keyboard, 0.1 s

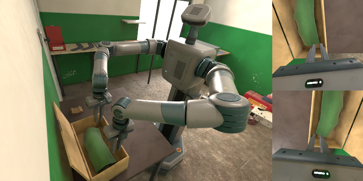R -161 614 538, -8 100 -6, -82 -10 -57, 20. L -37 611 356, -9 99 -6, 81 11 57, 20. Base. Camera 739, 6 58 81, 99 -10 0

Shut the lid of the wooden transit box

R> d1 r14 w17 j1 z7 L> a5 r20 k3 j4 z3
